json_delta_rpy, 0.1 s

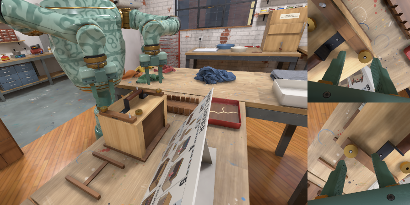R 468 -118 239, -2 1 -100, 19 98 0, 44. L 453 117 241, 1 -1 -100, 43 90 0, 44. Base. Camera 962 -253 457, -73 51 -46, 60 80 -7

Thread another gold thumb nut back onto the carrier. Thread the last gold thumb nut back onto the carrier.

{"right": {"position": {"x": 10.9, "y": 8.9, "z": -0.1}, "rotation": {"roll": 0.1, "pitch": -0.4, "yaw": 10.4}}, "left": {"position": {"x": -10.0, "y": -9.6, "z": 0.4}, "rotation": {"roll": -0.1, "pitch": 0.4, "yaw": 10.2}}}
